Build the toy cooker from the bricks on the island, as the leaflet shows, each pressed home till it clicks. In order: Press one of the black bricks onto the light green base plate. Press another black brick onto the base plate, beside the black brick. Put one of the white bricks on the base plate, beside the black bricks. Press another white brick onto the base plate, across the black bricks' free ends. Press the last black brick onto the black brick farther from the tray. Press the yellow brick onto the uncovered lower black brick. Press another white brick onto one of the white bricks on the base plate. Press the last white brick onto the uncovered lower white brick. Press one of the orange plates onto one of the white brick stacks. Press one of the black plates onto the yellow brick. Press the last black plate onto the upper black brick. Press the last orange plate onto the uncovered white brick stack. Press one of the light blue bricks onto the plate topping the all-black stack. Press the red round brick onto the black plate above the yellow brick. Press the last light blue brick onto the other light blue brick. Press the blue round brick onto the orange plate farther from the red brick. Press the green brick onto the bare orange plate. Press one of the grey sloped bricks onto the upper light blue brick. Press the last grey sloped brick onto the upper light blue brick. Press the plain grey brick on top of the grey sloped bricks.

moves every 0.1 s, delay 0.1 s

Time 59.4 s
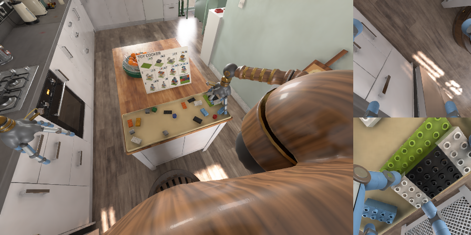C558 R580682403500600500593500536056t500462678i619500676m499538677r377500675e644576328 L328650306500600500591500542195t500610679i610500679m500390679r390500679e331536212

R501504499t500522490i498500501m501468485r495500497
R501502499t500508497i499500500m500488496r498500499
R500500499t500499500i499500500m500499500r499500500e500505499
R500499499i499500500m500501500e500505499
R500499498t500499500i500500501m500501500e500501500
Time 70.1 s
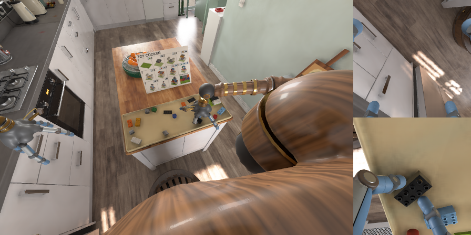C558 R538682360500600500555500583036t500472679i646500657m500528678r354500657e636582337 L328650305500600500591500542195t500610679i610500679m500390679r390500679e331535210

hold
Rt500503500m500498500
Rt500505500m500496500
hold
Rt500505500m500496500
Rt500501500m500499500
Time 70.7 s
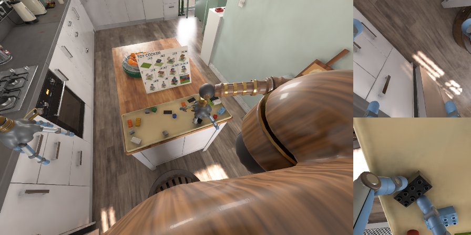C558 R538682360500600500555500583030t500476679i646500657m500526679r354500657e636582337 L328650305500600500591500542195t500610679i610500679m500390679r390500679e331535210

Rt500503498i497500503m500496498r504500504
R500500499500500499500i493500506r507500506
Rt500504498m500494497r507500506
Rm500495498r505500504
Ri495500504r506500504
Ri495500504r506500504
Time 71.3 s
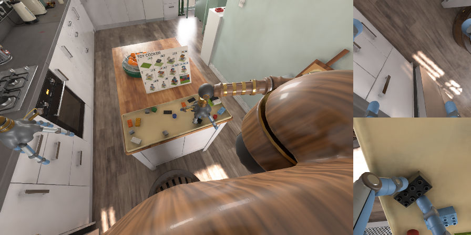C558 R538682360501600500555500583028t500477679i640500663m500525679r360500663e635582337 L328650305500600500591500542195t500610679i610500679m500390679r390500679e331535210

R501499500t500506497i496500503m500491496
R501494500t500515493m500478489r504500503
R502489500t500524486i497500502m500465478r506500504e501498499
R505483504500502500500t500528482i494500504m500460472r508500505e505492497
R510480511500504501500i492500505r508500505e506487495
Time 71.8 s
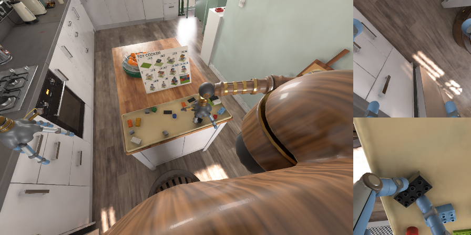C558 R538680360500600500555500583025t500479678i634500667m500524678r368500668e636581337 L328650305500600500591500542195t500610679i610500679m500390679r390500679e331535210

R518482522500507500500i492500505r508500505e508487493
R525487531500510500500i493500504r509500505
R528492536500512500500i493500504m500460472
R530494539501513500500
R531496539501513500500i495500502r504500502
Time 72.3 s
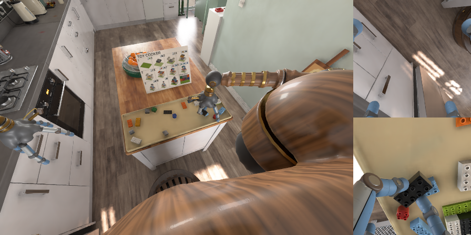C558 R548672373500600500567500574025t500479678i624500673m500523678r380500675e640574332 L328649305500600500591500542195t500610679i610500679m500390679r390500679e331535210

R530497538500513500500
R530497538500513500500i497500501r503500501e501503498
R530496539501513500500i496500502e500504499
R530497537501513500500
R529497536501512500500
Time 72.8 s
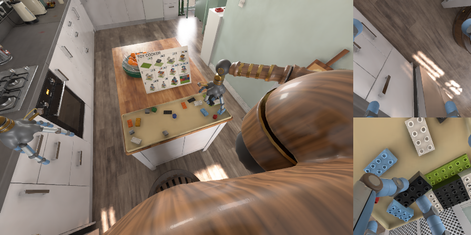C558 R565671395499600499584501555025t500479678i618500676m500523678r385500677e642574330 L328650305500600500591500542195t500610679i610500679m500390679r390500679e330535210

R526498532501511499500
R522498528501510499500
R516503521501507500500
R511508514501504500500
R506510506501502499500
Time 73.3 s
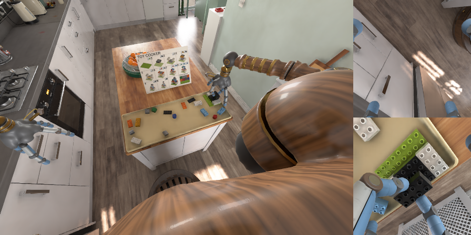C558 R578671412499600500593501538025t500479678i615500677m500523678r385500677e640574332 L328650305500600500591500542195t500610679i610500679m500390679r390500679e330536210

R502508501501501499500
R500504499
R500501499
hold
hold
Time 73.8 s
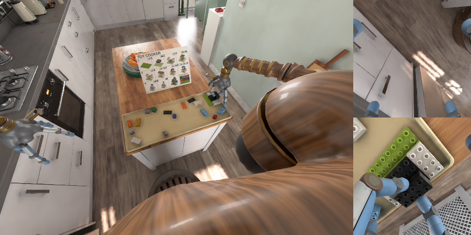C558 R579675414500600500593500536025t500479678i615500677m500523678r385500677e640576333 L328650305500600500591500542195t500610679i610500679m500390679r390500679e330535210

R500501499
R500502500
R500502500
R500502499
R500501499
hold
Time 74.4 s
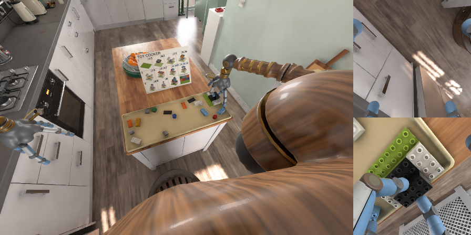C558 R579676414500600500593500536025t500479678i615500677m500523678r385500677e639577333 L328650305500600500591500542195t500610679i610500679m500390679r390500679e330536210

hold
R500500498
R501500498
hold
R501502499
R501504499
R500508499
R500511499
R501514499
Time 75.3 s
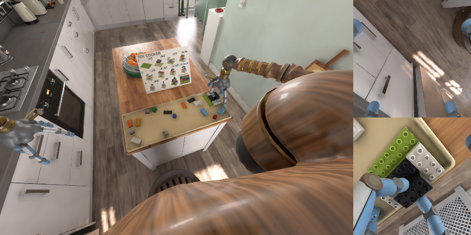C558 R579677415500600501593500536024t500480678i615500677m500523678r385500677e639577334 L328650305500600500591500542195t500610679i610500679m500390679r390500679e331536210

R501515499
hold
R501514499
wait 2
R501509499
R501504499t500521488m500469481
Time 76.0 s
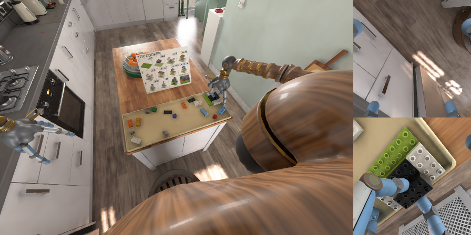C558 R580677415500600501593499536024t500480677i615500677m500523677r385500677e639578335 L328650306500600500591500542195t500610679i610500679m500390679r390500679e331536211

R501502499t500507496m500488495
R501500499t500499500m500499500
R501500499m500501500
R500499499t500499499m500502499
R500498499t500499499m500502499
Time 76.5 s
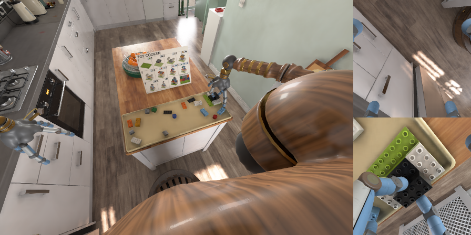C558 R579677414500600500593500536028t500477678i615500677m499525678r385500677e639577333 L328650305500600500591500542195t500610679i610500679m500390679r390500679e330535210

R500497499t500494500i506500497m500505500r494500497
R500497499t500488501i517500491m500511501r484500491
Ri517500491m500509501r483500491
Rt500494501i516500490r483500490
Ri514500490r486500490
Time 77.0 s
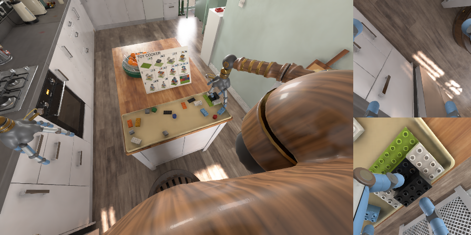C558 R579676414500600500593500536048t500466678i629500671m499534678r372500671e639576333 L328650305500600500591500542195t500610679i610500679m500390679r390500679e330535210

R500498499t500499500i512500491m501501500r487500490
R500494499i509500492e499503501
R498488498500501500500t500497500m500503500e499499502
R491483495500504500500t500496500i503500497m500504500r498500498
R481480491500507500500i503500497m500503500
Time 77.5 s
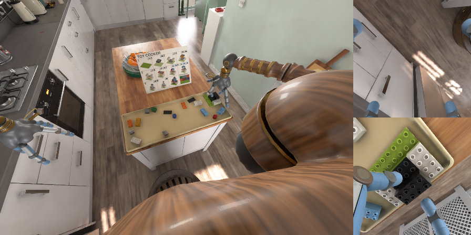C558 R579673414500600500594500535053t500464679i642500662m500536679r355500659e640576333 L328650305500600500591500542195t500610679i610500679m500390679r390500679e330535210

R468486486500511500500t500494500i503500497m500506500r499500499
R459493483500514500500i503500497
R454498482500516500500t500497500i503500497
R452501481500517501500i507500494
R451502480500517501500i507500494e481515519
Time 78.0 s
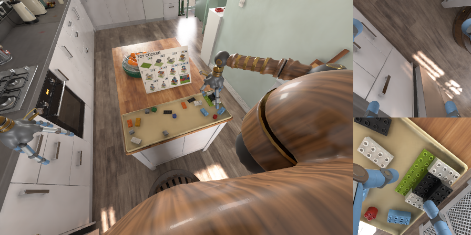C558 R561667407500600501599500513067t500457679i639500664m500543679r354500657e636574338 L328650305500600500591500542195t500610679i610500679m500390679r390500679e331535210

R452502479499517500500
R453502480499518500500
R452501481500518501500
R452501480500517501500
R453502480500517500500e470517522
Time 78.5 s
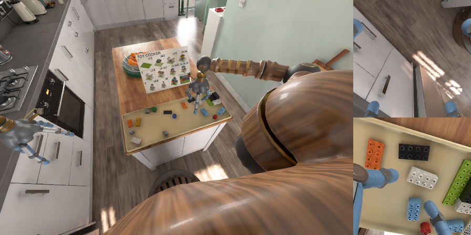C558 R535669397500600500598500480068t500457679i646500658m500544679r354500657e626580348 L328650305500600500591500542195t500610679i610500679m500390679r390500679e331535210

R452502480500517500500
R452502480500517500500
R453501480500517500500
R453502480500517501500
R453502480500517501500
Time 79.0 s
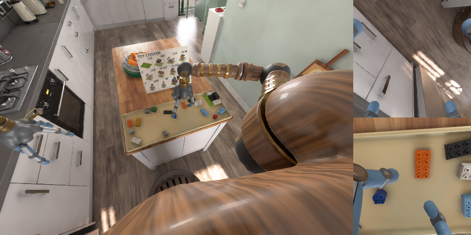C558 R508670386501600500586499449068t500457679i646500658m500544679r354500657e608588360 L328650305500600500591500542195t500610679i610500679m500390679r390500679e331535210

R453502480500517500500e457517517
R453501481500517500500e455518515
R453502481500517501500e455518512
R453502481501517501500
R453502480501517500500
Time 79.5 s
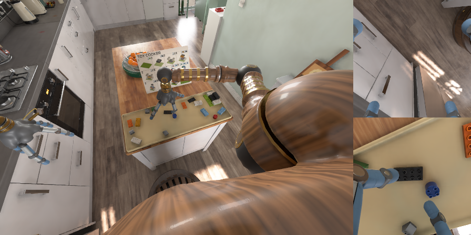C558 R482671376501600500565500424068t500457679i646500658m500544679r354500657e586596369 L328650305500600500591500542195t500610679i610500679m500390679r390500679e331535209

R453501480500517501500
R453502480500517501500
R453501481500517501500
R454502481500517501500
R455501481500517501500e451512497
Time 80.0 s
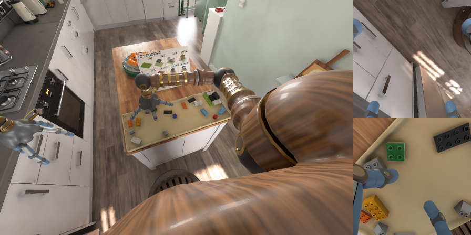C558 R455672366501600500536500407068t500457679i646500658m500544679r354500657e559602372 L328650305500600500591500542195t500610679i610500679m500390679r390500679e331535209

R457501482500516500500e453511495
R463501484501513501500
R471501487501511501500
R480500491500508501500
R488500494500504501500
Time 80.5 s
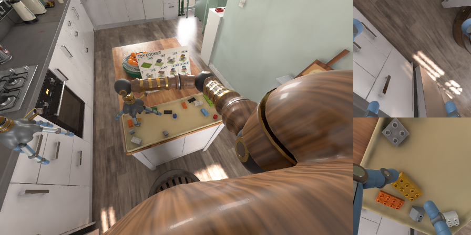C558 R434673357501600500509500400068t500457679i646500658m500544679r354500657e537606370 L329650305500600500591500542195t500610679i610500679m500390679r390500679e332535210

R495499497500502501500
hold
hold
hold
hold
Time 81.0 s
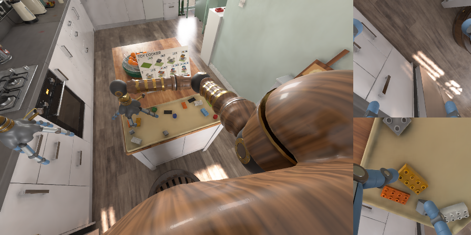C558 R430673356500600500504500400068t500457679i646500658m500544679r354500657e533607370 L329649305500600500591500542195t500610679i610500679m500390679r390500679e332535210

hold
R502499501
hold
hold
hold
R502505499
